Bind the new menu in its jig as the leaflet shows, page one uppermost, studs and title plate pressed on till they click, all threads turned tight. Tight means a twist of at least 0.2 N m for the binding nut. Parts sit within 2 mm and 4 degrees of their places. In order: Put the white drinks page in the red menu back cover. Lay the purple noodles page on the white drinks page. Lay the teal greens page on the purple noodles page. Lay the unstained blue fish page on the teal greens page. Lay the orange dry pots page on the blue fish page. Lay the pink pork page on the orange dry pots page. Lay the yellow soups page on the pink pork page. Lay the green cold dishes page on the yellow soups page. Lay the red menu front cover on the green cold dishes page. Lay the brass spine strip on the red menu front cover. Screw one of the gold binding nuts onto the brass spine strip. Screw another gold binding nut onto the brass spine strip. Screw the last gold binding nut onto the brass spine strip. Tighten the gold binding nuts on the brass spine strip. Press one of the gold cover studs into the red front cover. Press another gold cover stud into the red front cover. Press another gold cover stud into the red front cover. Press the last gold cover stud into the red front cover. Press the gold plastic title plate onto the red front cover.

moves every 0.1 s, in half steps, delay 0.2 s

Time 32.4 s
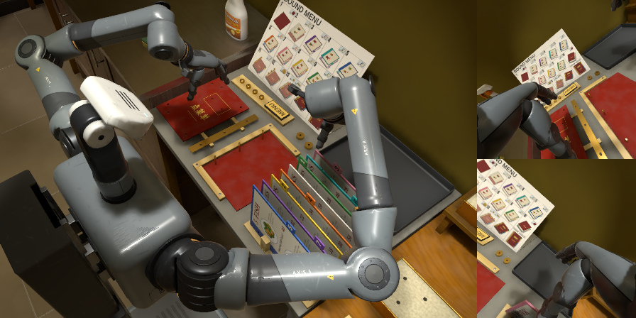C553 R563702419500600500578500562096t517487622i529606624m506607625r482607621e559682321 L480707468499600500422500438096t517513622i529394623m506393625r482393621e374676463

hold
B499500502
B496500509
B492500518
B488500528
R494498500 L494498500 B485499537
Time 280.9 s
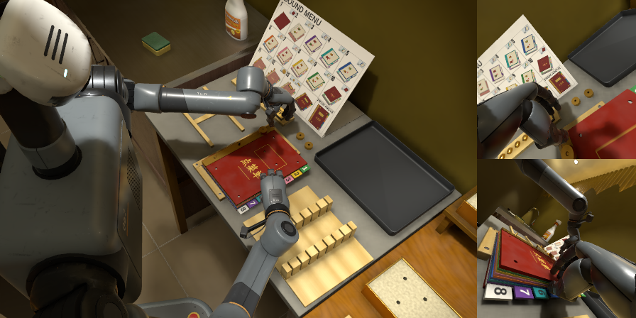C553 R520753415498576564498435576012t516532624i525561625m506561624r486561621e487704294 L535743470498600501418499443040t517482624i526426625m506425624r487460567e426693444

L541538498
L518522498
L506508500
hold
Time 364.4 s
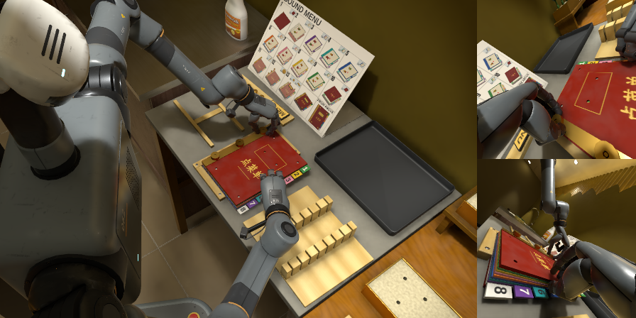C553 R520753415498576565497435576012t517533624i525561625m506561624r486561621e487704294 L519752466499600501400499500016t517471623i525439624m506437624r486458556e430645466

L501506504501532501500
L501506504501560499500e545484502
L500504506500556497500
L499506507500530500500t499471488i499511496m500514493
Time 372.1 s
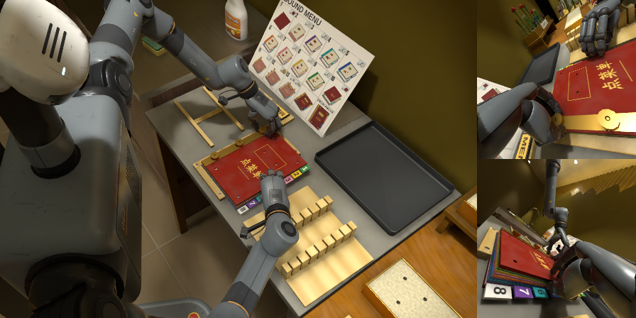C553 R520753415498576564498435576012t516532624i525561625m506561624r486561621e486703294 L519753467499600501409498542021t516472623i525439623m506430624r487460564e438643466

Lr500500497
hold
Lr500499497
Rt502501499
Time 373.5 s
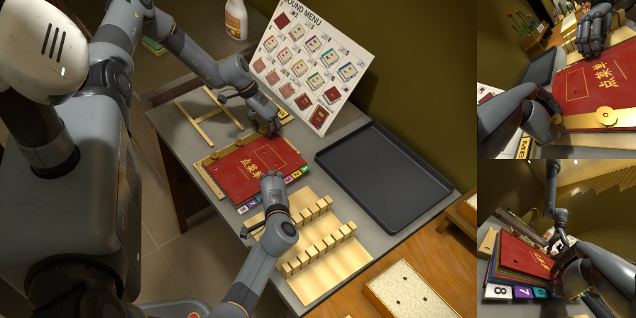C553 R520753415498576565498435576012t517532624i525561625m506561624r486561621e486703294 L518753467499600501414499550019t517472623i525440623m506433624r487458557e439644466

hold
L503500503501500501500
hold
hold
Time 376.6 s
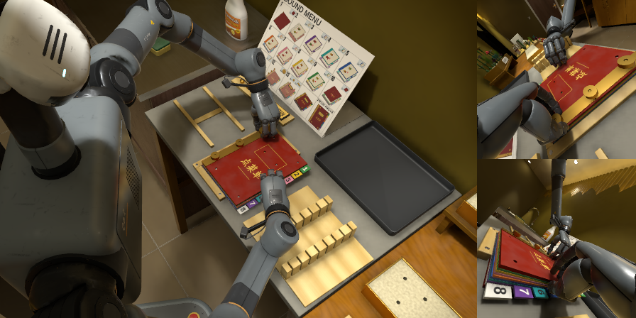C553 R520753415498576565498435576012t517532623i525561625m506561624r486561621e487704294 L518753467499600501451498587018t522471623i525438623m506436624r486457556e449649465

L503466500501496499500t498505500i501494500m500494500r500501502
R499500501 L496474496501482499500t496507501i501490501m500493501r500501505
L484490490500464500500t496506501r500501505
Rt500502500 L473498485497442500500i500496501r500501505
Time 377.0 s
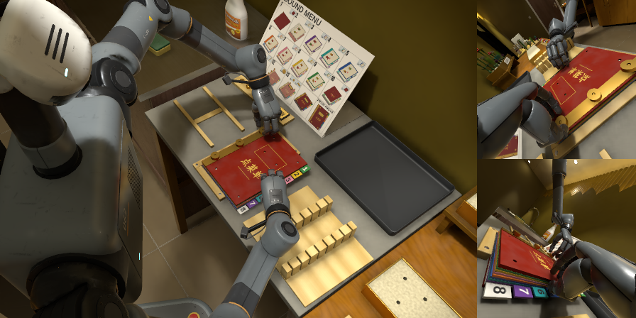C553 R520754415498576564498436576012t517533624i525561625m506561624r486561621e487704294 L519749467499600502449498586026t521475623i525434623m506431624r487458557e448646465

L470500482499428499500t498501500r500501505
L474500486500444500500t499500500r500501505
L484500490500466500500
L494502494500476500500
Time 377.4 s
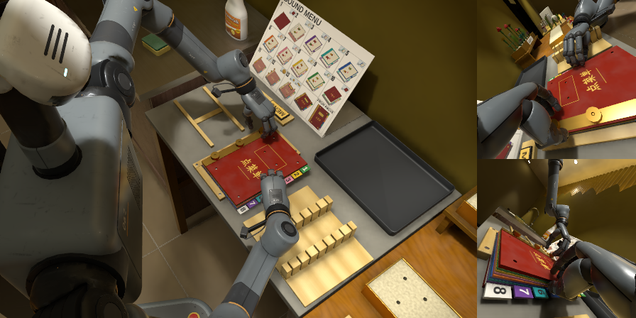C553 R520753415498576564498435576012t516532624i525561625m506561624r486561621e487704294 L514748463499600501417498556036t517480623i526427625m506427624r487459564e438638466

L493502496500480500500i500499500
Rt502502499 L493500496501480499500
L491498494501480499500
L490500493500480500500
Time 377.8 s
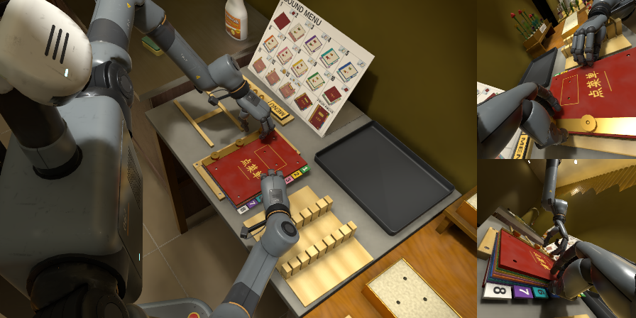C553 R520754415498576564498435576012t516533624i525561625m506561624r486561621e487704294 L512748462499600501409498540036t517480623i526427625m506427624r487460566e434635466

L490502493500480500500
L490502490500478500500
L490500493501476501500
L490498496501474501500
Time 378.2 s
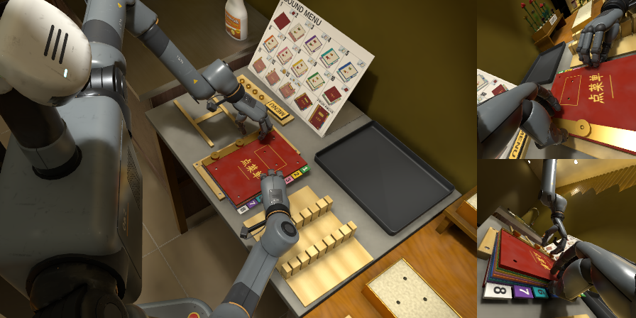C553 R520754415498576564498435576012t517533623i525561625m506561624r486561621e487704294 L510748461499600501404499528036t517480623i526427625m506427624r487460566e429635466

L490498496501474499500
L490500493501474499500
L490500493500474500500
L487500490500464500500
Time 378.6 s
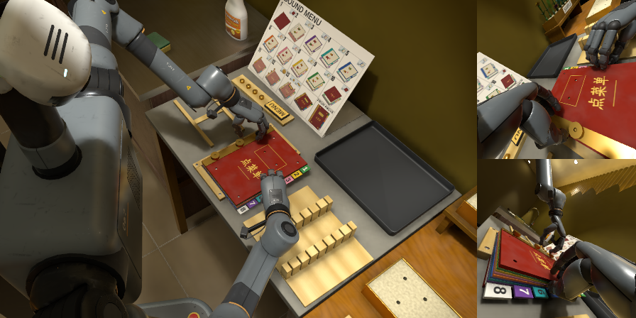C553 R520754415498576564498435576012t517532623i525561625m506561624r486561621e487704294 L508748459498600501400498507036t517480623i526427625m506427624r487460566e418642464

L479502485500442500500
L472500480500430500500
L474498483501438499500
L483498489503458500500e474550466
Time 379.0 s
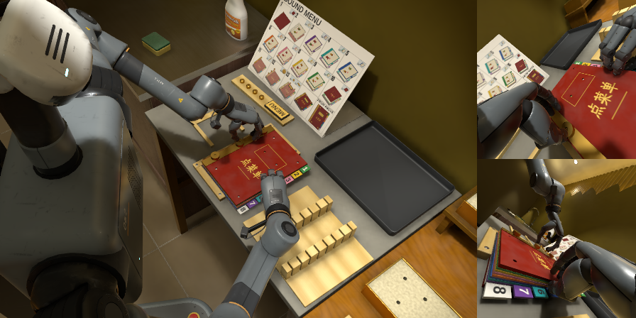C553 R520754415498576564498436576012t517532623i525561625m506561624r486561621e487704294 L504748456498600501404498472036t517480623i526427625m506427624r487460566e405655459

L494500494501480501500
L500502497500496500500
L501502499
hold
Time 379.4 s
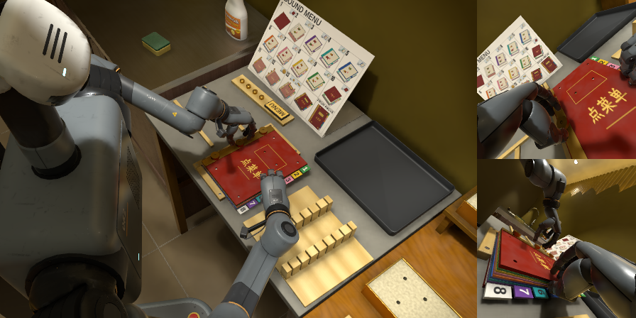C553 R520754415498576564498435576012t517532623i525561625m506561624r486561621e486703294 L501747454498600501415499448036t517480623i526427625m506427624r487460566e398667451

L499506499
L499518501
L500524500
L500520500
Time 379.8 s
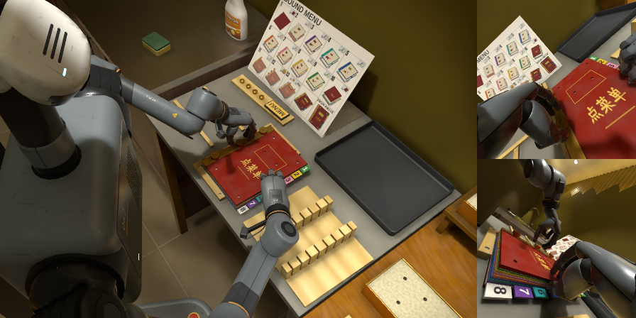C553 R520754415498576564498435576012t517532623i525561625m506561624r486561621e486704294 L501749454498600501414499448036t517480623i526427625m506427624r487460566e398667451

L500514500
hold
hold
Rt501503500
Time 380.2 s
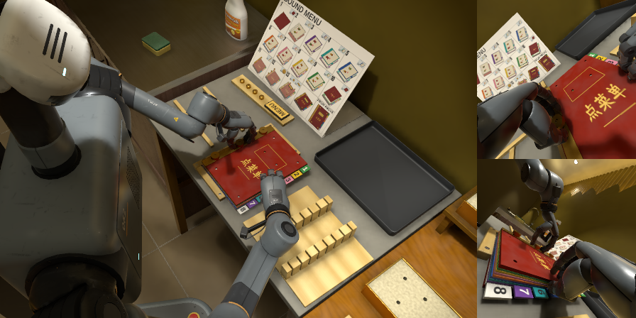C553 R520753415498576565498435576012t517532623i525561625m506561624r486561621e486703294 L502752454498600501414499448037t517480623i526427624m506427624r487460566e398670450

Li500501500
Lt500496500i500504500m500504500
Lt500490500i499509500m500510500
Rt501502500 Lt500488500i499511500m500512500
Lt501488500i499507500m500505500
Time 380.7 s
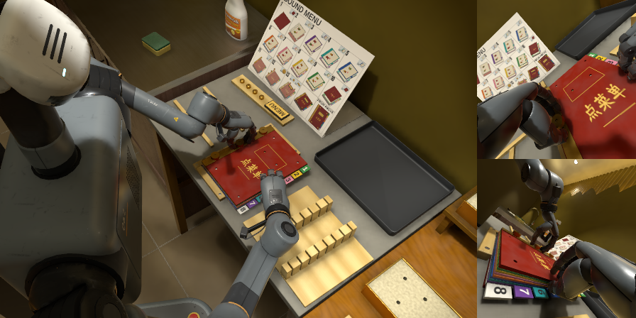C553 R520753415498576565498435576012t517533624i525561625m506561624r486561621e486704294 L502752454498600501414499448036t516480623i526427625m506428625r487460566e398670450

Lt501494500i500505500m500500499
Lt501495498i500502499m500504498
Rt502502499 Lt503480494i499509497m500512496r500500498
Lt505466486i499516494m500518492r500500497
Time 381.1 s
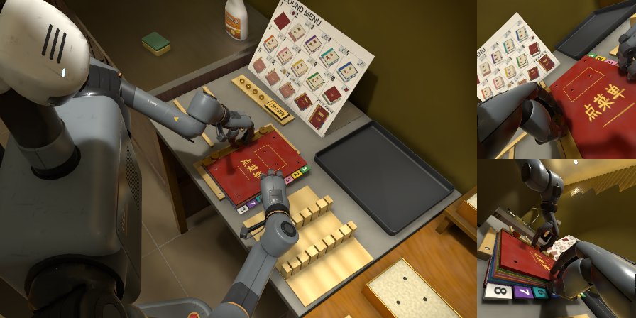C553 R520753415498576565498435576012t516532624i525561625m506561624r486561621e486703294 L501751454498600501414499448021t516474624i525437625m506435625r487460566e398670450

Lt506461482i499519492m500520490r500500497
Li499517493m500519491r500500497
Li499518493m500520491r500500497
Lr500500497
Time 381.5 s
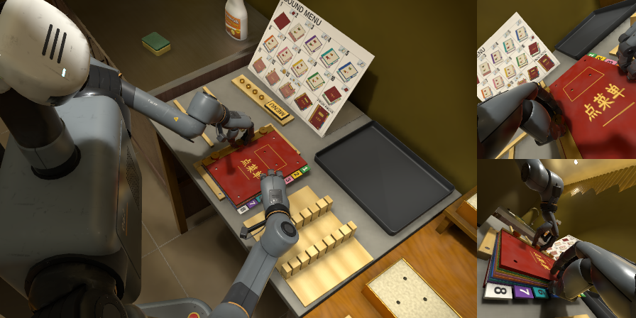C553 R520753415498576565498435576012t517532624i525561625m506561624r486561621e486704294 L501752454498600501414499449016t516471623i525439624m506438624r487459563e398670450

Lt505465484i499517493m500519491r500500497
Lt504467486i499516494m500518492
Lt504469488i499515495m500516493r500499497
Lt504470489i499514495
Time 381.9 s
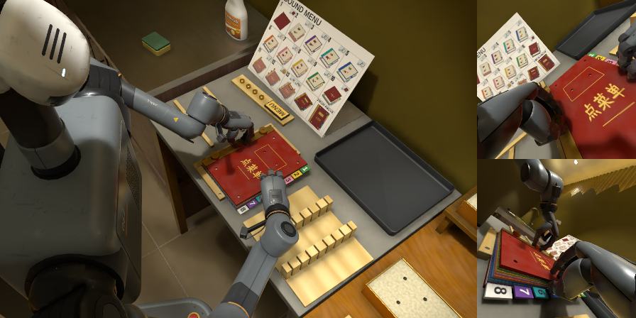C553 R520753415498576565498435576012t517532624i525561625m506561624r486561621e486704294 L501752454498600501414499449016t516471623i525439624m506438624r487459560e398670450

Lt503472489i499513495m500515493
Lt503473490m500514494r500499499
Lt503474491i499512496
Lt503473490
Lr500499500
L499506501500514500500
Rt502503499 L499506501499550501500
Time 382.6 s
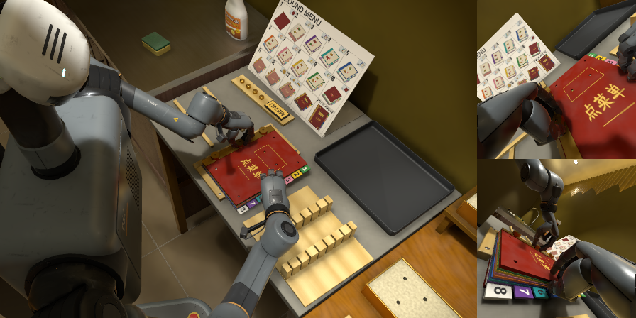C553 R520753415498576565498435576012t517532624i525561625m506561624r486561621e486704294 L501752454498600501414499448017t516472623i525439624m506438625r486458557e398670450

L499506501499566501500
L499506501500542500500
hold
hold
